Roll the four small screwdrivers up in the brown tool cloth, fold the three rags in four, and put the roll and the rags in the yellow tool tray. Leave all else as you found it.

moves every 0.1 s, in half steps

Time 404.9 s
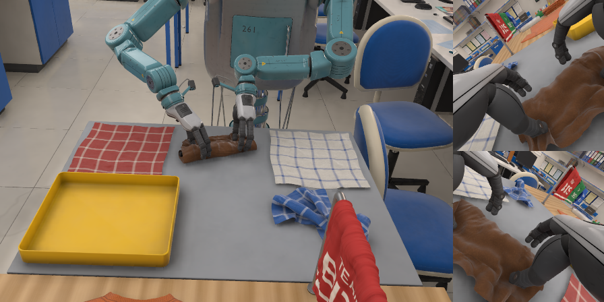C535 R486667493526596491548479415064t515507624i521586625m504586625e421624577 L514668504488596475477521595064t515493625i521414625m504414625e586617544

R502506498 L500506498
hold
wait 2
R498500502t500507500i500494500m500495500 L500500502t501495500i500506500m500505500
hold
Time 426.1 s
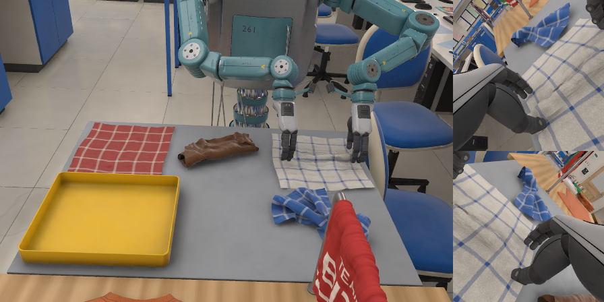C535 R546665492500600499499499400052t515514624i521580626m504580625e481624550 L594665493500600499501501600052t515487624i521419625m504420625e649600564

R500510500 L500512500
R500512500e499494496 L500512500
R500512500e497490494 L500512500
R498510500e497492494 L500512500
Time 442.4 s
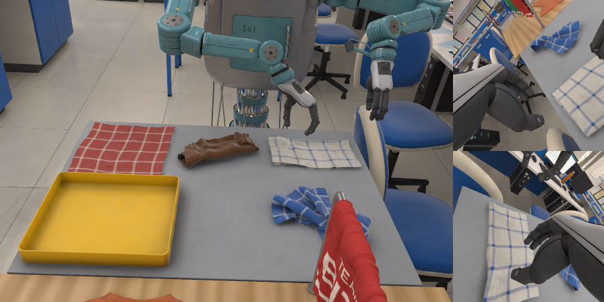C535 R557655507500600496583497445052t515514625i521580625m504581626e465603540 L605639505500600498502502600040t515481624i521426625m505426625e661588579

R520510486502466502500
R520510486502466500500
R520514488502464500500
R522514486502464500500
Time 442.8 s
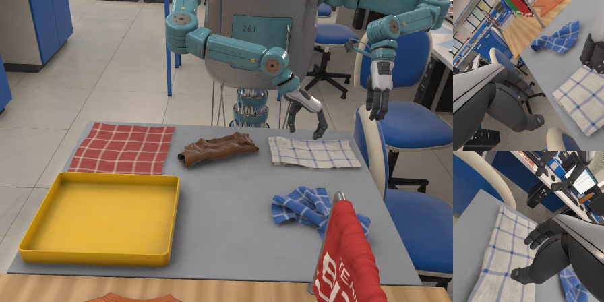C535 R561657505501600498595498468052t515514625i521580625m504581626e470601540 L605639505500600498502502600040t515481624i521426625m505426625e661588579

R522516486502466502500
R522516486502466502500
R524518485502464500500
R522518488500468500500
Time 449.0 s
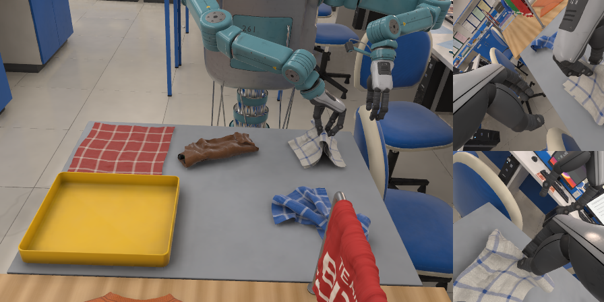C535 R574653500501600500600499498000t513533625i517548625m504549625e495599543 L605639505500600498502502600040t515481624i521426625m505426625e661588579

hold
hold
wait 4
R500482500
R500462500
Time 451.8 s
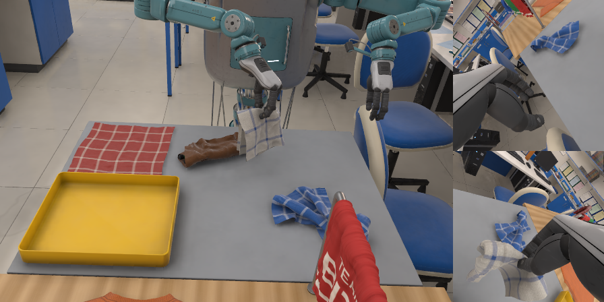C535 R525628477500599489559491420000t512533625i517548625m504549625e450580541 L605639505500600498502502600040t515481624i521426625m505426625e661588579

R425498457495528497500e466498513
R427500457495526497500e470502512
R427502457496524499500
R429500459496524499500
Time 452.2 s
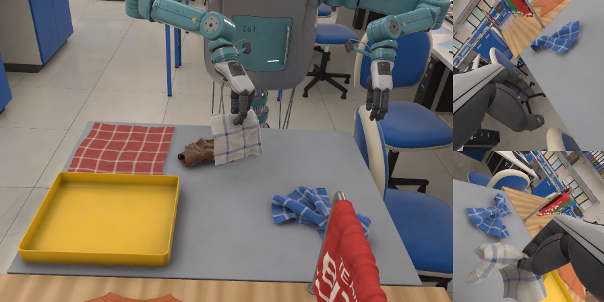C535 R511628468500599486544487411000t512533625i517548625m504549625e443580543 L605639505500600498502502600040t515481624i521426625m505426625e661588579

R429498461496522499500
R429500459495520497500
R431500458497520496500
R429500459498520498500
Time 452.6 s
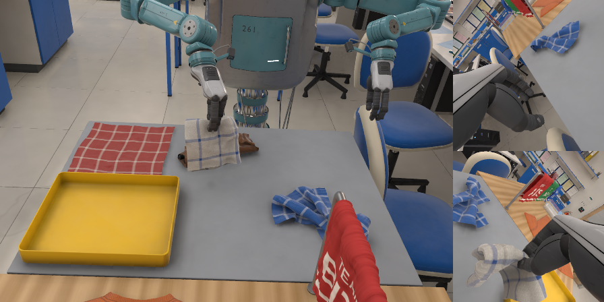C535 R494628458500599483528484405000t512533625i517548625m504549625e440582545 L605639505500600498502502600040t515481624i521426625m505426625e661588579

R429500459496520499500e493498503
R431502456495518497500
R431500456497516496500
R429500457498516498500
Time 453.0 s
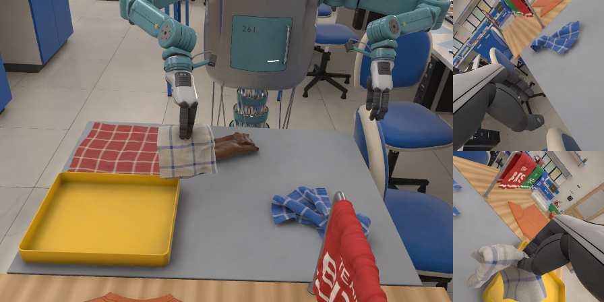C535 R479628449500598481515482403000t512533625i517548625m504549625e439582545 L605639505500600498502502600040t515481624i521426625m505426625e661588579

R429500457496516499500
R431502456495516497500
R435502458497514496500
R439500461498512498500
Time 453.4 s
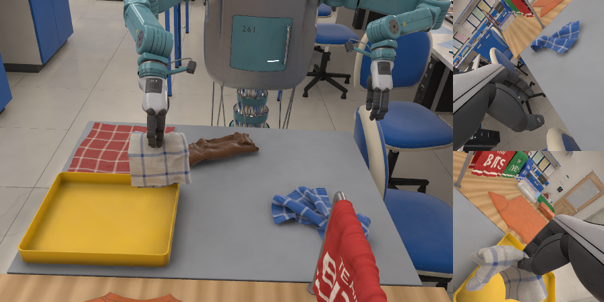C535 R464628440500598480504480402000t512533625i517548624m504549625e442584543 L605639505500600498502502600040t515481624i521426625m505426625e661588579

R449500467498508498500
R458500473498506498500
R468500480498506500500
R479500486
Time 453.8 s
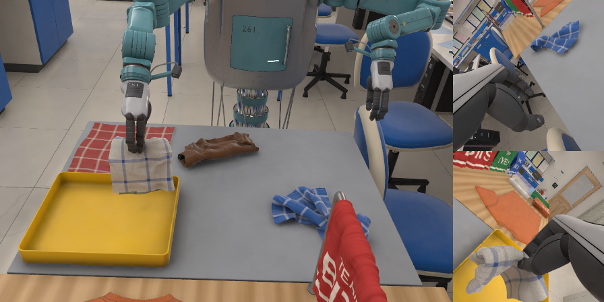C535 R456629434500598478499478402000t512533625i517548624m504549625e450586541 L605639505500600498502502600040t515481624i521426625m505426625e661588579

R491500494
hold
hold
hold
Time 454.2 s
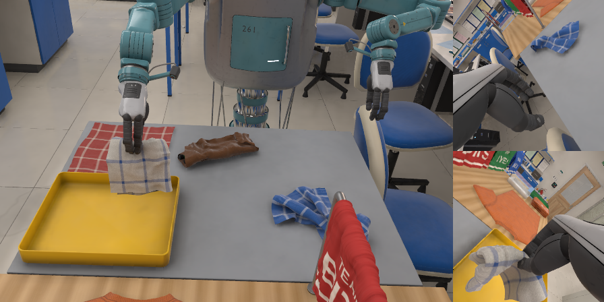C535 R455629434499598478499478402000t512533625i517548624m504549625e452586540 L605639505500600498502502600040t515481624i521426625m505426625e661588579

R500500498
hold
B507500500
B521500500
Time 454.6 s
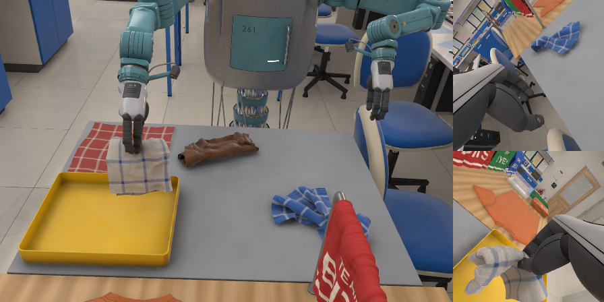C535 R455628432499598478499478402000t512533625i517548624m504549625e453586539 L605638503500600498502502600040t515481624i521426625m505426625e661588578

R499504496 B536499499
B547499499
B553499499
R500498500500500498500 B552499499
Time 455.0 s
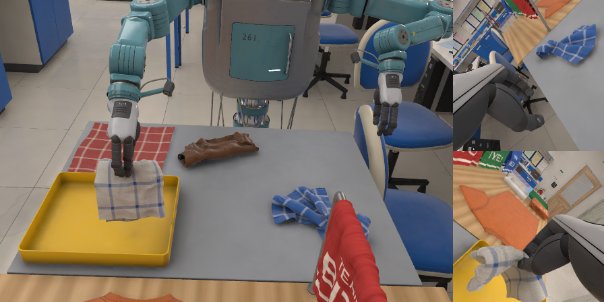C535 R454629411499598478499478402000t512533625i517548624m504549625e452586520 L603639482500600498502502600040t515481624i521426625m505426625e660588559

B546499499
B534500499
R501498504 L501498504 B518500500
hold
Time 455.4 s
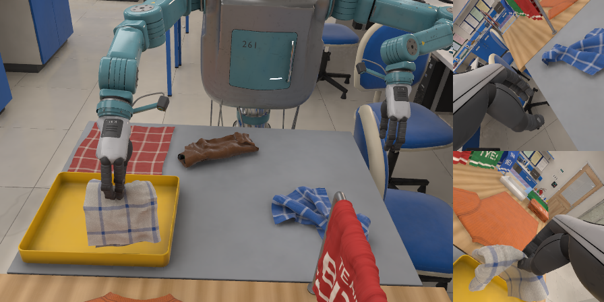C535 R453629398500598478498478402000t512533625i517548624m504549625e451586505 L603639468500600498502502600040t515481624i521426625m505426625e659588542

hold
hold
hold
hold
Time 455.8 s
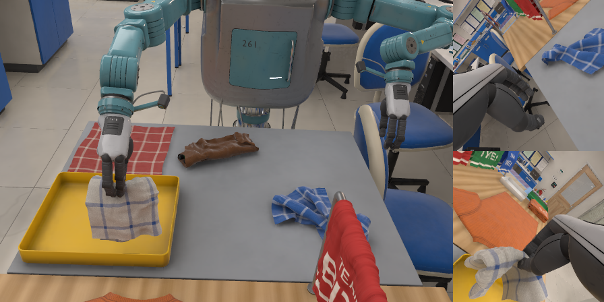C535 R453629399500598478498478402000t512533625i517548624m504549625e451586505 L603639469500600498502502600040t515481624i521426625m505426625e659588543

hold
hold
hold
hold
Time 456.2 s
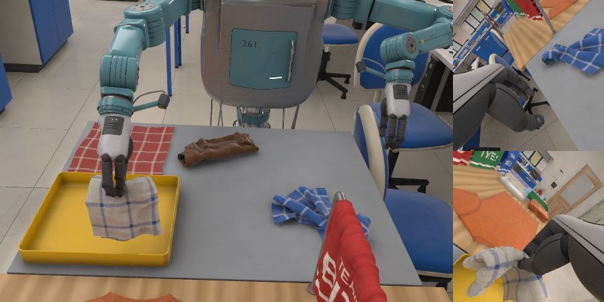C535 R453629399500598478498478402000t512533625i517548624m504549625e451586505 L603639469500600498502502600040t515481624i521426625m505426625e659588543

hold
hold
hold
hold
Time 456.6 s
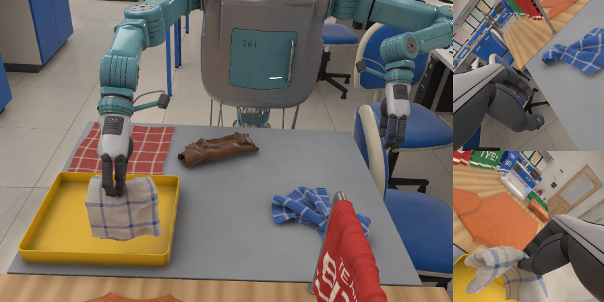C535 R453629399500598478498478402000t512533625i517548624m504549625e451586505 L603639469500600498502502600040t515481624i521426625m505426625e659588543

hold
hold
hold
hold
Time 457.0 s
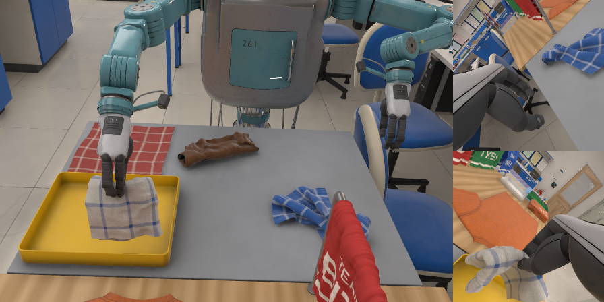C535 R453629399500598478498478402000t512533625i517548624m504549625e451586505 L603639469500600498502502600040t515481624i521426625m505426625e659588543

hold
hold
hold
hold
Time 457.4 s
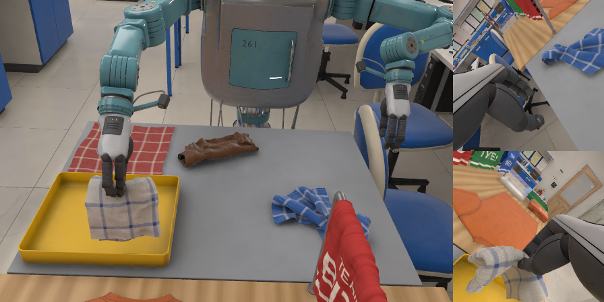C535 R453629399500598478498478402000t512533625i517548624m504549625e451586505 L603639469500600498502502600040t515481624i521426625m505426625e659588543

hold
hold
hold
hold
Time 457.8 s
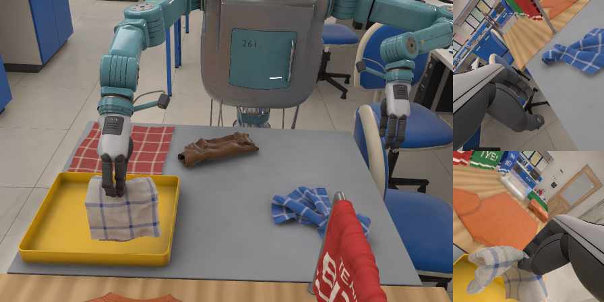C535 R453629399500598478498478402000t512533625i517548624m504549625e451586505 L603639469500600498502502600040t515481624i521426625m505426625e659588543

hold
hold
R500498498498500500500
R499496494494500501500
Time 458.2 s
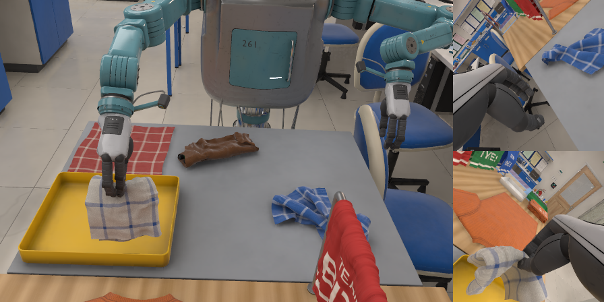C535 R453628399500597477498477403000t512533625i517548624m504549625e451586505 L603639469500600498502502600040t515481624i521426625m505426625e659588543

R496494491490500500500
R496494491490500500500
R496494489488500500500
R496494489486500501500
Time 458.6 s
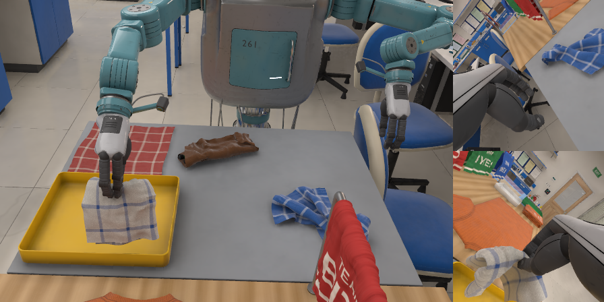C535 R452627396500595469498469405000t512533625i517548624m504549625e449587506 L603639469500600498502502600040t515481624i521426625m505426625e659588543

R496496489484500501500
R496498489484500501500
R498500488486500501500
R498500488485500499500
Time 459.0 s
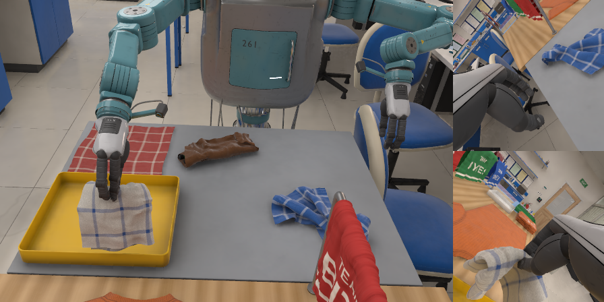C535 R452626393499591458499458409000t512533625i517548625m504549625e446588507 L603639469500600498502502600040t515481624i521426625m505426625e659588543

R496500491485500499500
R494502491484500501500
R496502491486500501500
R498504492488500500500
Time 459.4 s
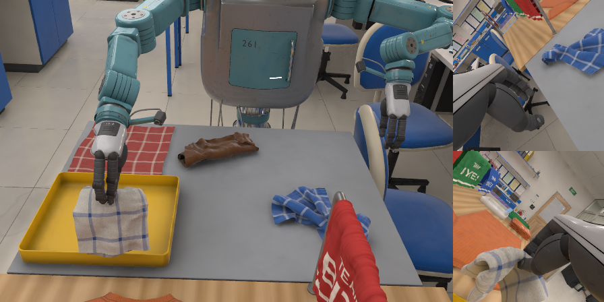C535 R451626391499586449499449414000t512533625i517548625m504549625e445591508 L603639469500600498502502600040t515481624i521426625m505426625e659588543

R499502494490500500500
R497502494490500500500
hold
R500502498496500501500
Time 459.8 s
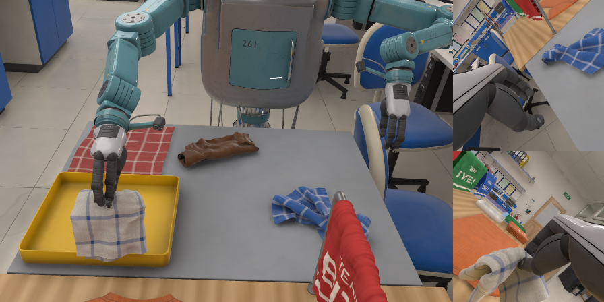C535 R450627390499583444499444417000t512533625i517548625m504549625e444593508 L603639469500600498502502600040t515481624i521426625m505426625e659588543

hold
hold
hold
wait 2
R502506500
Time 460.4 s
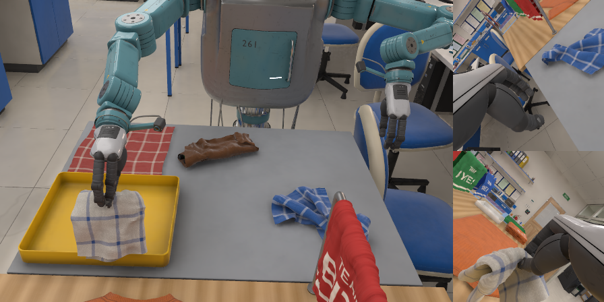C535 R450627390499583444499444417000t512533625i517548625m504549625e444593508 L603639469500600498502502600040t515481624i521426625m505426625e659588543

R502514500
R502522502
R502524502
R503528504
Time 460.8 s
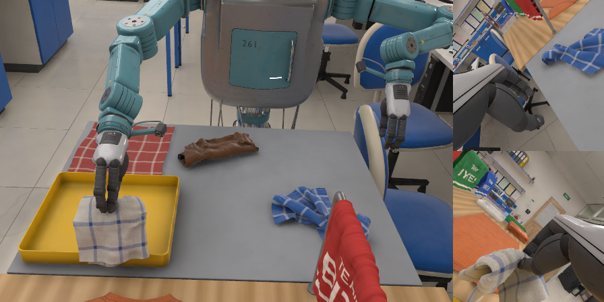C535 R451631390499583444499444417000t512533625i517548625m504549625e445595508 L603639469500600498502502600040t515481624i521426625m505426625e659588543

R503528506
R504528511
R503528518
R505526524
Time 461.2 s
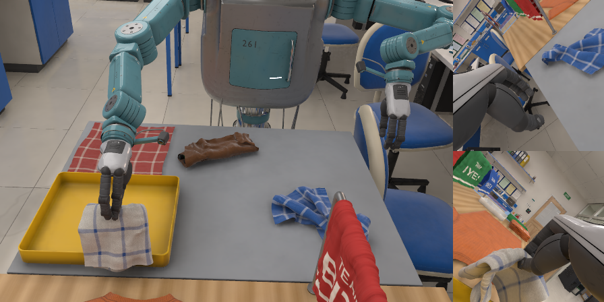C535 R452637392499583444499444417000t512533625i517548625m504549625e443600510 L603639469500600498502502600040t515481624i521426625m505426625e659588543

R503522526
R503522526
R503522526
R503520526
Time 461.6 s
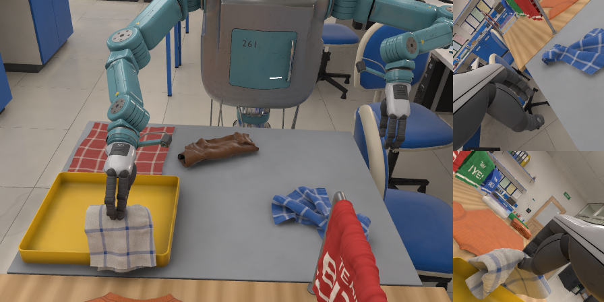C535 R452642398499583444499444417000t512533625i517548625m504549625e437606515 L603639469500600498502502600040t515481624i521426625m505426625e659588543

R503518526
R503520526
R503522526e479514520
R503520526
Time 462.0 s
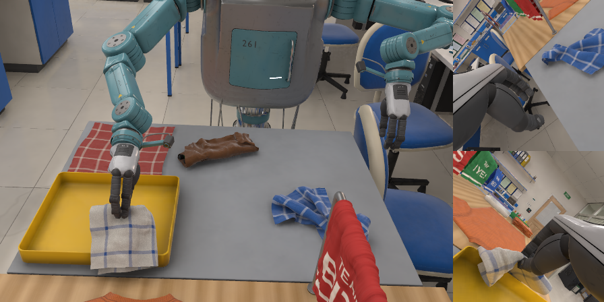C535 R453645402499582443499443418000t512533625i517548625m504549625e433611519 L603639469500600498502502600040t515481624i521426625m505426625e659588543

R503520526
R501522526
R501520526
R501520526
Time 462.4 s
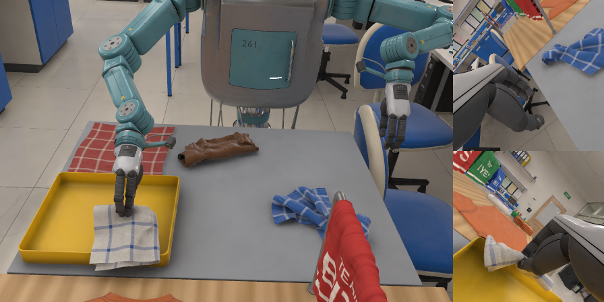C535 R453650409499582443499443418000t512533625i517548625m504549625e429614524 L603639469500600498502502600040t515481624i521426625m505426625e659588543

R501520526
R501522526
R501522524
R501522524
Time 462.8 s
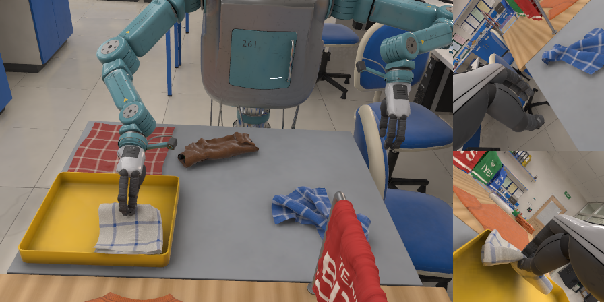C535 R454655414499582443499443418000t512533625i517548625m504549625e427618528 L603639469500600498502502600040t515481624i521426625m505426625e659588543

R501522524
R501522524
R501522524
R501522524
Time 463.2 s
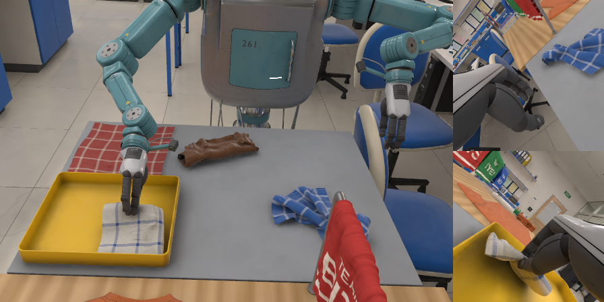C535 R454659420499582443499443418000t512533625i517548625m504549625e425622533 L603639469500600498502502600040t515481624i521426625m505426625e659588543

R501522524
R500522522
R500520520
R501516516
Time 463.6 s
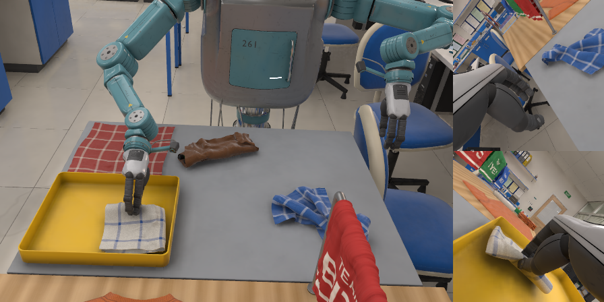C535 R454664425499582443499443418000t512533625i517548625m504549625e424625537 L603639469500600498502502600040t515481624i521426625m505426625e659588543

R501514514
R500510510
R500508508
hold
